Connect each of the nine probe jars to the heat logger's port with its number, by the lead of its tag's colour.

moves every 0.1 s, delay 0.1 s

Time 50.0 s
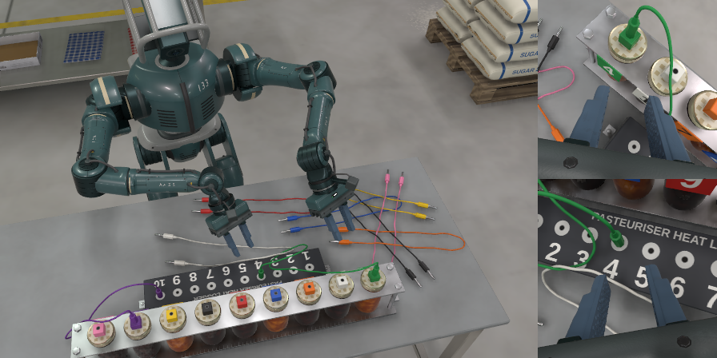C549 R479781428534585461425500433036e385730450 L541753423537582457425499434035e531709521

R472507508516483518500 L450517537519485522500e493501493
R471507508514483519500 L449519536518485523500e499507496
R470506507513483521500 L449521536517485524500e504510498
R470506506512484521500 L449522535515485525500e510513502
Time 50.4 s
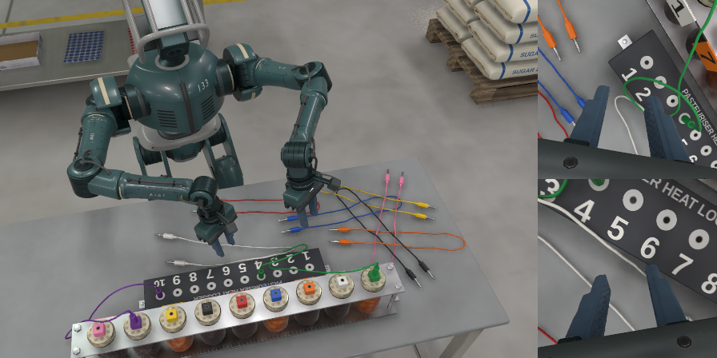C549 R465784432511599493447500415036e385729450 L517760441510599492445499417035e529710519

R470505506510484522500 L448523534514485526500e515517507
R470504505508483522500 L448524534512485527500e519521509
R470503504507484523500 L448525533511485528500e522525513
R471504503506485522500e516495504 L449525531509486528500e523529516
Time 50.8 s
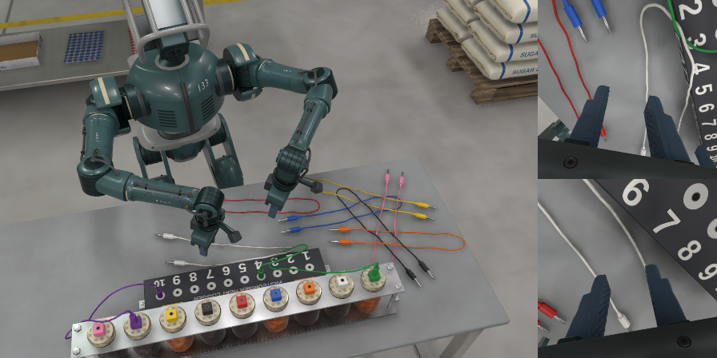C549 R453785434482598506468500405036e390729451 L498769455477597508463499407035e535716522

R475507502504487519500e513493504 L451526529507486527500e523531519
R481510501502490515500e511495504 L454525527506487526500
R489512500501494509500e509497503 L465519520504490520500
R496511500500497504500e505499502 L477513512502493513500
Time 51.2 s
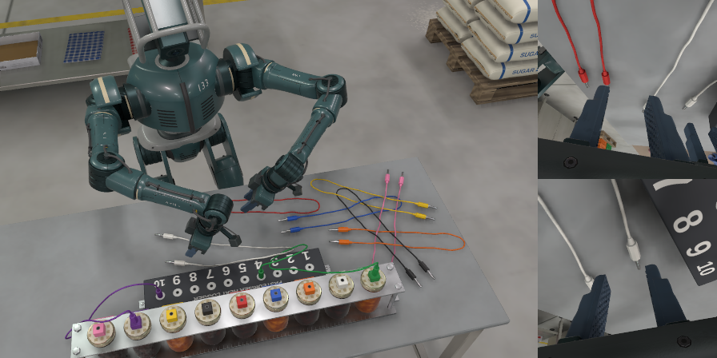C549 R441789435452588505489500401036e397727453 L475781469437577510484500401035e545731531

R498506500e501498501 L489507506501496507500
L497502501
hold
hold
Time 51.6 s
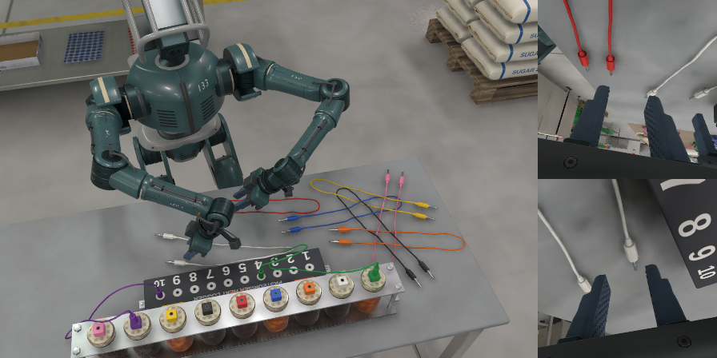C549 R440791435450587504490499400036e397726453 L470783471430571507490499401035e546733532

hold
hold
R491511499501500500500
R481521498
R480526498
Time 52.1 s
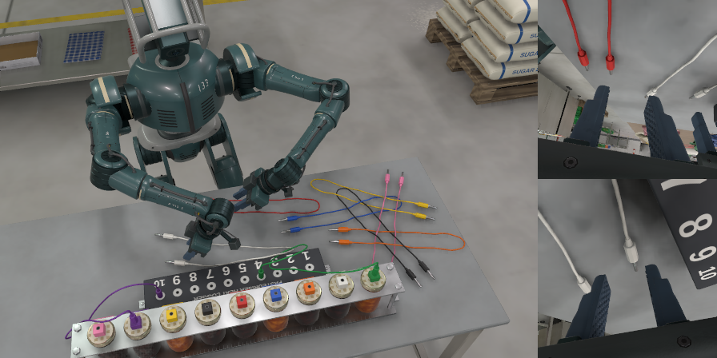C549 R439793435450587505490500400036e396727453 L470783471430571507490499401035e546733532

R485526499
R492522500
R498517500
R500512500
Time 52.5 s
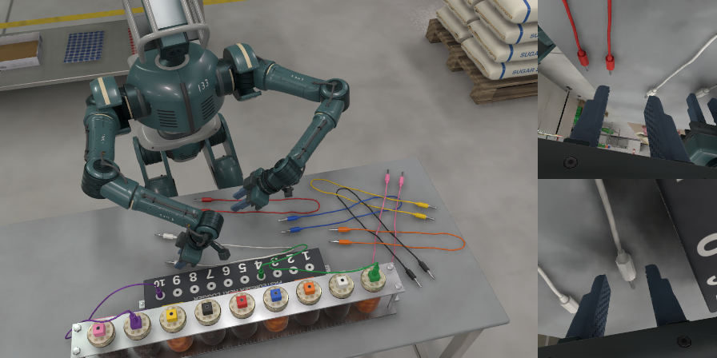C549 R432805434451587505490500400036e391733451 L470783471430571507490500401035e546733532

R501507499
R501504500
hold
hold
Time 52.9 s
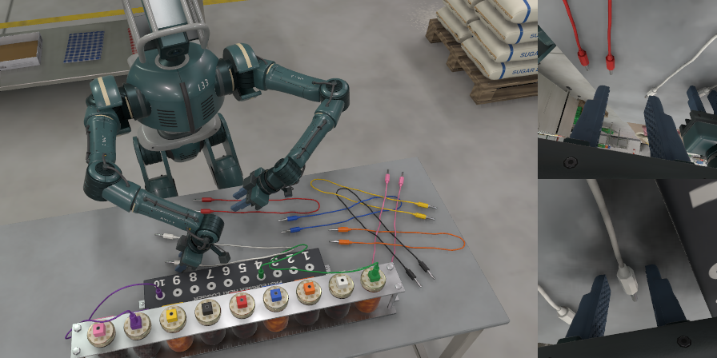C549 R432807434450587505490500400035e391734451 L470783471430571507490499401035e546733532

R500503500500500500464
hold
hold
hold
hold
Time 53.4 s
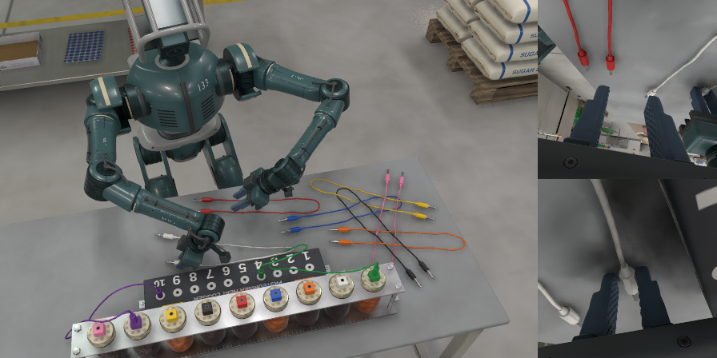C549 R433807434450586505490500400014e391734451 L470783472430571507490499401035e546733532

hold
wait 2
R499496499
R500489501499502499500e496491500
R503479510499506496500e490483500
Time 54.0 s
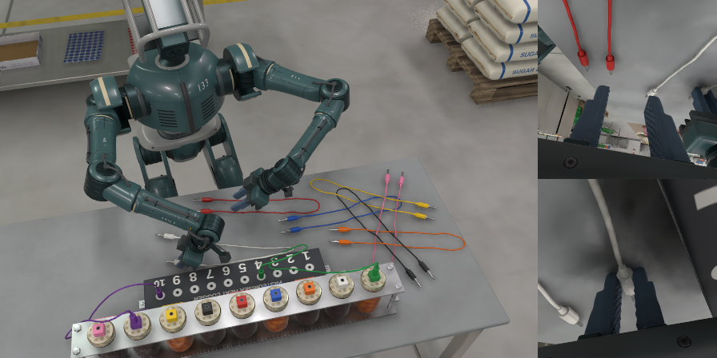C549 R432806434450587505490500401014e391733451 L470784471430571507490500401035e546733532

R505474522499510494500 L500500501
R508475534498516491500
R511480544497522488500
R513481550496525487500
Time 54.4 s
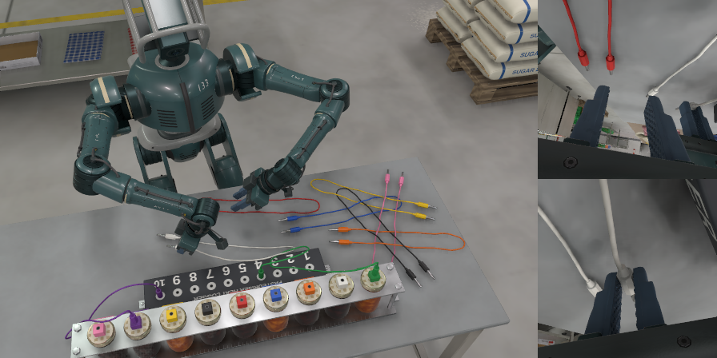C549 R435797443459591510475499403014e385727451 L470784471430571507490499401035e546733532

R514482552495526487500e479484502 L499500499
R514483551493526487500e484481504 L492501497
R513483550492526488500e490480505 L483501493
R512483548492525489500e498480506 L471502487
